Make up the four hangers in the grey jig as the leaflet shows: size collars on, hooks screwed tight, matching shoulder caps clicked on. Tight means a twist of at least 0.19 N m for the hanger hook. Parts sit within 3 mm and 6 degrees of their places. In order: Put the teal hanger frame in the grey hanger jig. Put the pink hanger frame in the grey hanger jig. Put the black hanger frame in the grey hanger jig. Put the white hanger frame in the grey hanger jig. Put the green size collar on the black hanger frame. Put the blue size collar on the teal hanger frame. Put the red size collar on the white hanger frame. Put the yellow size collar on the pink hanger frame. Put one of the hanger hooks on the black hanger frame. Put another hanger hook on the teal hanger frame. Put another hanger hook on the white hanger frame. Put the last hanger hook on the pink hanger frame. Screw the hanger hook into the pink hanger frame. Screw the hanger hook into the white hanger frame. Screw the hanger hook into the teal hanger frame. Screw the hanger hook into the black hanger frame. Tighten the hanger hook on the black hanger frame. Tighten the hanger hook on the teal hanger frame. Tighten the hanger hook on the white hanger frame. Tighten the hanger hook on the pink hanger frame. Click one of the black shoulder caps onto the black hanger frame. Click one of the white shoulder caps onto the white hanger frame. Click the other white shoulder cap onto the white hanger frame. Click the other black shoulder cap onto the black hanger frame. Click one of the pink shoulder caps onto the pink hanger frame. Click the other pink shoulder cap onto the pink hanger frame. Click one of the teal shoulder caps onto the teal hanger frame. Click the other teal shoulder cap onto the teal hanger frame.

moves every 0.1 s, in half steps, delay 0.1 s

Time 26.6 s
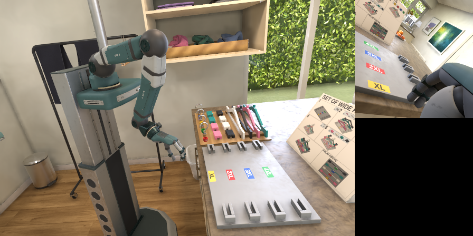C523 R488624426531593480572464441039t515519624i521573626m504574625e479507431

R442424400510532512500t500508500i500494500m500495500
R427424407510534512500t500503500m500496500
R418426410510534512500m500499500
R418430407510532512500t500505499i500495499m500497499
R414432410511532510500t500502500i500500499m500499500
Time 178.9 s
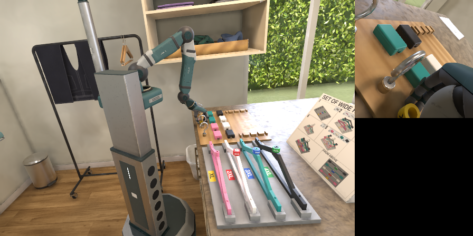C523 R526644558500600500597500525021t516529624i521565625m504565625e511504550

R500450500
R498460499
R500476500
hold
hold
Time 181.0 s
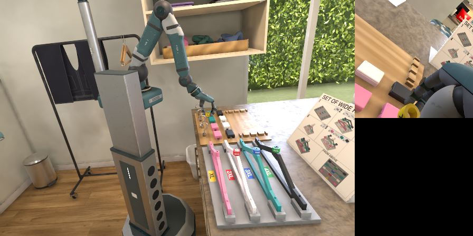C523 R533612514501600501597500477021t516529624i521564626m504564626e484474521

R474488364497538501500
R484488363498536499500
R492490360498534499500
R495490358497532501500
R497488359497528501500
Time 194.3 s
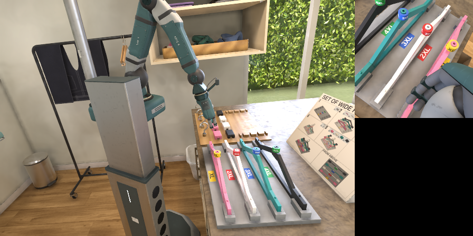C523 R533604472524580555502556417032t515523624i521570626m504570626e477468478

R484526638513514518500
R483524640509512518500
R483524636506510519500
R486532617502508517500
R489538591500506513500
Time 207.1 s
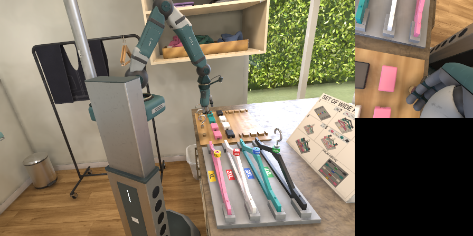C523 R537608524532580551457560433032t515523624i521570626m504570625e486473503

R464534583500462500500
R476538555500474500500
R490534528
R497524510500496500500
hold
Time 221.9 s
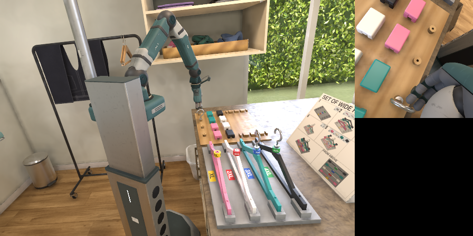C523 R528618571516580558478560423032t515523624i521570625m504571625e487485530

R500518500
R499532497500498500500
R498540499
R500540500
R501536503
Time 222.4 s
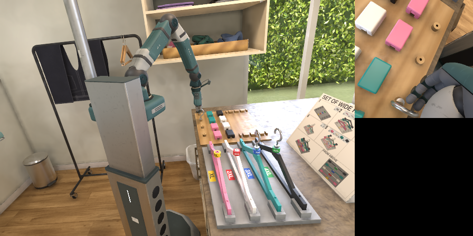C523 R527625571516580558479560423032t515523624i521570625m504571625e490488532

R502524505
R502512510
R501504507
R500502504
hold
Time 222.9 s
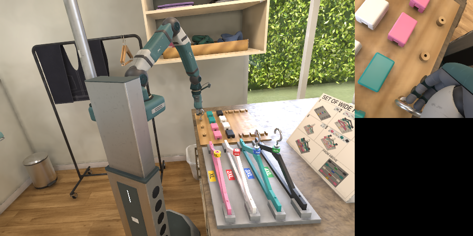C523 R528629573516580558479560423032t515523624i521570625m504571625e492492535

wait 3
R501498498
hold
R503500499
hold
hold
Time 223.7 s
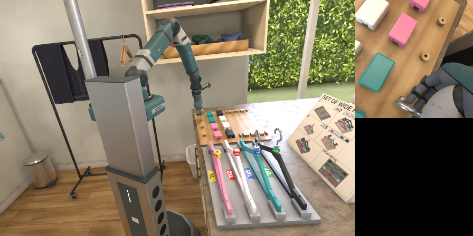C523 R528629572516580558479560423032t515523624i521570625m504571625e492492535

hold
Rt500506500i500495500m500495500
hold
Ri500495500m500495500
Rt500504500i500494500m500494500
Rt500504500i500495500m500495500
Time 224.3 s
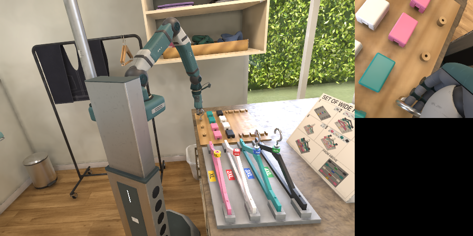C523 R528629573516580558479560423021t515529624i521565626m504565625e492492535

Ri500494500m500494500
Rt500504500i500494500m500494500
Rt500504500i500494500m500494500
Rt500504500i500494500m500494500
Rt500504500i500494500m500494500
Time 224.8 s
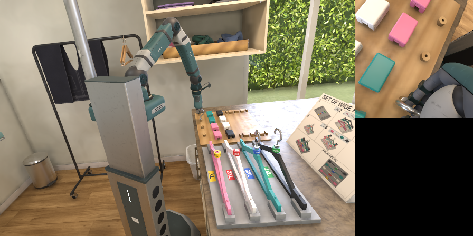C523 R528629572516580558479560423007t515534624i521556626m504556626e492492535

Rt500504500i500495500m500495500
Rt500505500
R500496500t500505500
R500492500t500505500
R500484500t500502499i499495498m500498499
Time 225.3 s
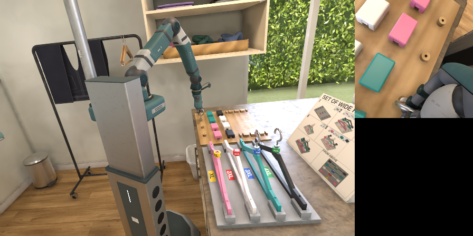C523 R528629573516580558479560423000t515540625i522552626m504551626e492492535

R498478499
R498472499
R500466500t501503499i500496499m500498500
R500468500i500496499
R500476500
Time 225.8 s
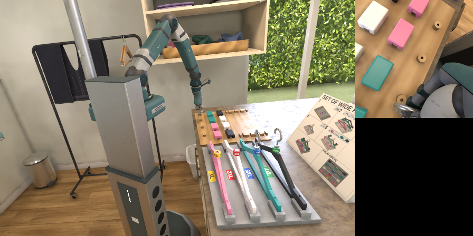C523 R528622573516580558479560423000t515539624i521550626m504549625e489488533

R500486500
R502492501
hold
hold
hold
R499494493
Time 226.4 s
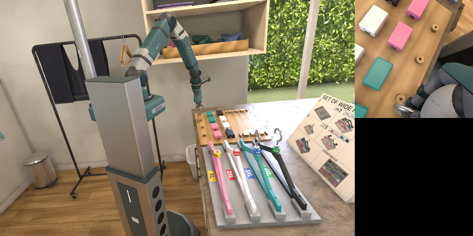C523 R528619573516580558479560423000t515539625i522549625m504548625e488486531

R500490482500504500500
R502486461500510500500
R505486439500514500500
R509482414500520500500
R510480395500528500500
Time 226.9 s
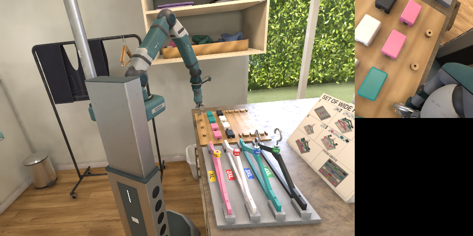C523 R529617565519580557475560424000t515539625i522549625m504548625e487483527

R511478379499534502500
R511476370499538502500
R512476364500542500500
R512476364500544500500
R511476366500544500500
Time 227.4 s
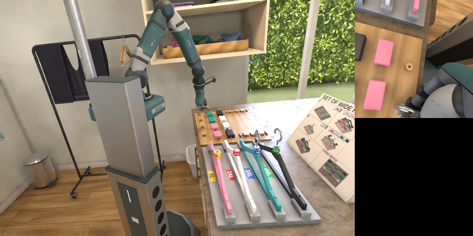C523 R533611534535580549454560435000t515539625i522549625m504548625e486474509

R513476367499546502500
R514476365499548502500
R513476367500550500500
R514476365500550500500
R513476367500548500500
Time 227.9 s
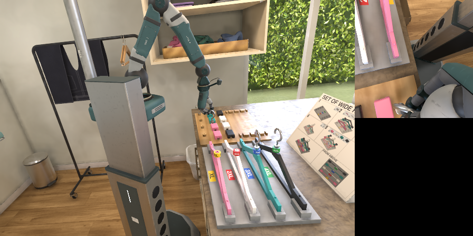C523 R537605499552580531431560459000t515539625i522549625m504548625e483469492

R516474366500548500500
R518474367500546500500
R518476367500544500500
R518476367500544500500
R517476364500542500500
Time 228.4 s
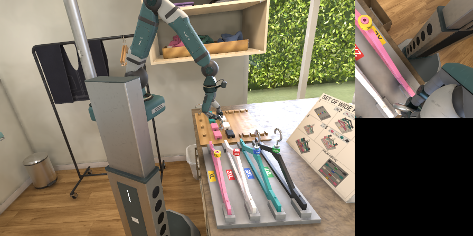C523 R541598463559580508421560490000t515539625i522549625m504548625e480469479

R516476366500538500500
R517476373498534499500
R517480385498530499500
R513494405498524499500
R510508429500518500500
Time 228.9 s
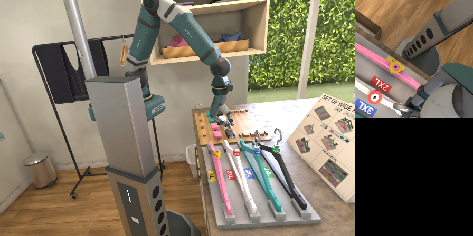C523 R545592430559580489421560515000t515539625i522549625m504548625e482472467

R507518461500510500500
R503520486
R501512498
R500506500
hold
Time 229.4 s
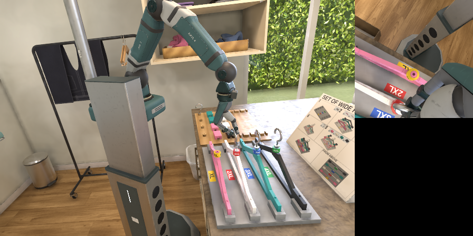C523 R546596420557580484423560522000t515539625i522549625m504548625e486476461

R500500500
hold
hold
hold
R502500501500506500500
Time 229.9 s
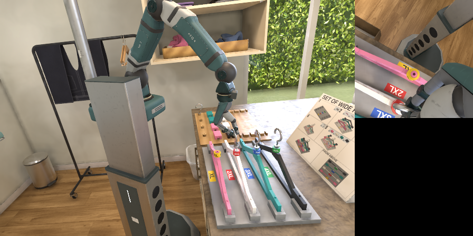C523 R546596420558580484423560522000t515539625i522549625m504548625e486476461

R501502503500510500500
R500504504500512500500
R501506503500510500500
R502506501
R504506500
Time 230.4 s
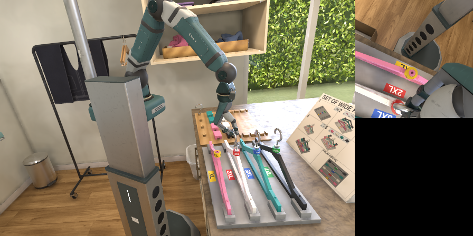C523 R546597420556580480425560527000t515539625i522549625m504548625e486476461

R509506500
R512506499
R512506499500498500500
R512504499
R509502500
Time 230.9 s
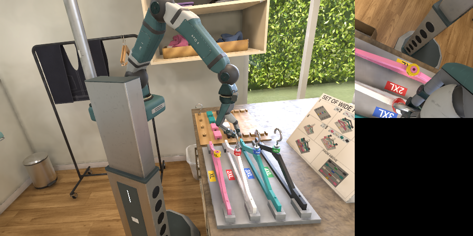C523 R549598420556580480425560528000t515539625i521549625m504548625e488478461

R507502499
R504502500
Ri499500500m500501500
hold
hold
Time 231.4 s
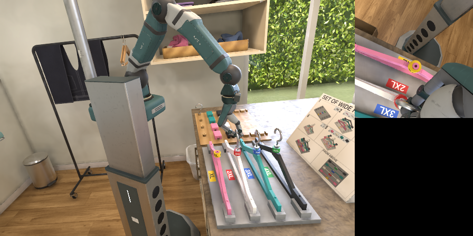C523 R550599420556580480425560527000t515539624i521549625m504549625e489478460

Ri500499499
hold
Rm500500499
hold
hold
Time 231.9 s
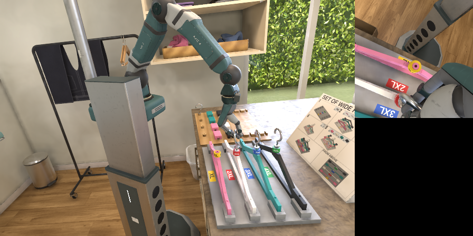C523 R550599420556580480425560527000t515540624i521551625m504549625e489478460

R497498501
R496496500
R491492500
R488490501
R488490501500502500500
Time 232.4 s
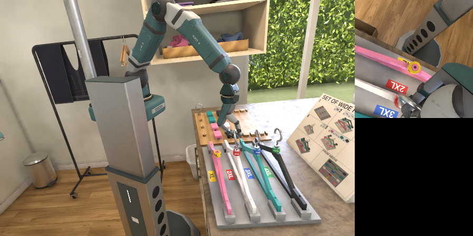C523 R549598420556580480425560527000t515540624i521551625m504550625e488478461

R488492501
R490494502
R493494501
hold
R498498499
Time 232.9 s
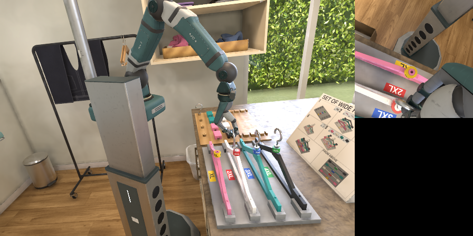C523 R547596420556580479425560528000t515540624i521551625m504550625e486476462

hold
hold
hold
R503500499500496500500
R505502498500490500500
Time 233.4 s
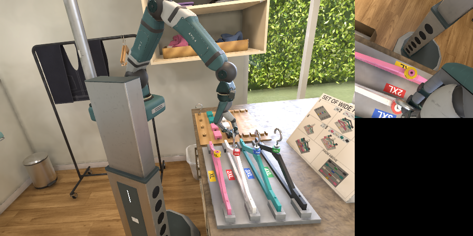C523 R546596420556580479425560528000t515540624i521551625m504550625e486476462

R507504495500484500500
R510504494500478500500
R510504494500480500500
R506502497500486500500
hold
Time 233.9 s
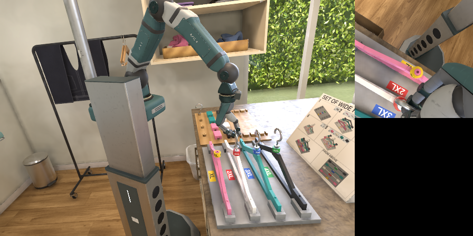C523 R549597419558580488422560517000t515540624i521551625m504550625e487477460

R500500500498498499500
hold
R500500500500498500500
hold
R500500500500500500500
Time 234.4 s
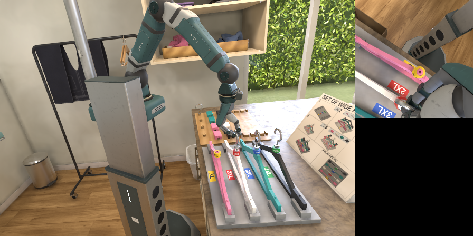C523 R549597419559580489421560514000t515540624i521551625m504550625e487477460

hold
R498502499
R498506499
R500508500
R502508501
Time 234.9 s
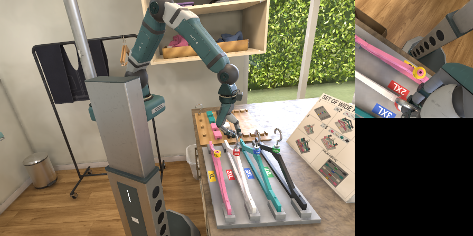C523 R549598419559580489421560514000t515540624i521551625m504550625e487477460

R504508502500498500500
R505508503
R507508504500498500500
R507508504
R504506505500498500500
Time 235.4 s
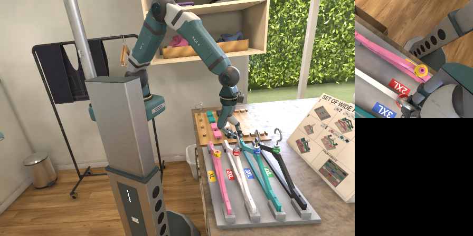C523 R550600420559580490421560513000t515540624i521551625m504550625e489479459

R503504504
hold
R502500501
Ri500495499m500498500
hold
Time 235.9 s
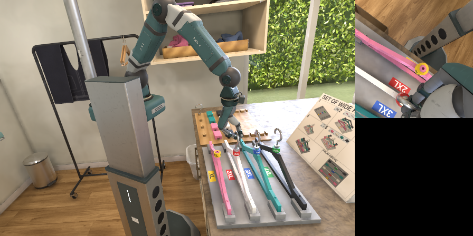C523 R551600420559580491421560513000t515540624i521551625m504549625e490479459

hold
hold
R497500501
hold
hold
hold
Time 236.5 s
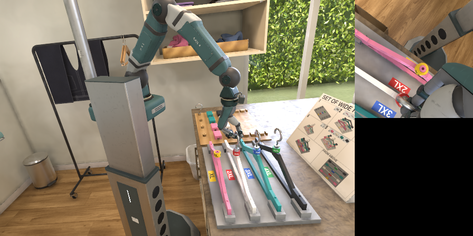C523 R551600420559580491421560513000t515539624i522549625m504548625e490479459

Rt501502499i500499499m500501500
Rt500495500i500508501m500510501
Rt500487500i501517501m499521503
Rt500485500i500520501m500516500
Ri500518500m500515500
Ri499510499m501506499
hold
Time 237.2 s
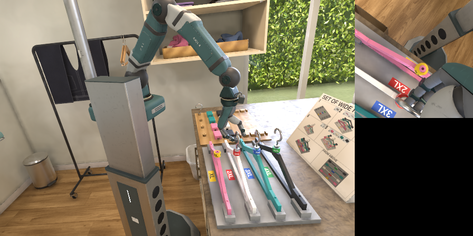C523 R551600420559580491421560513026t515525624i522566626m504567626e490479459

hold
hold
hold
R497496501
R493488501
R490474502
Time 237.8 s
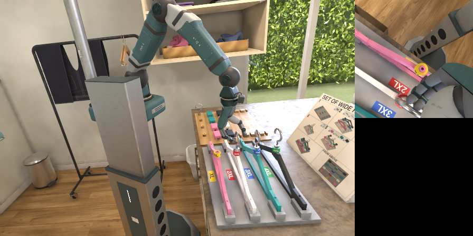C523 R550600420559580491421560513032t515523624i521571626m504570626e489479460

R495458502
R496452516500498500500
R497458544500494500500
R493474578500486500500
R489496607500478500500
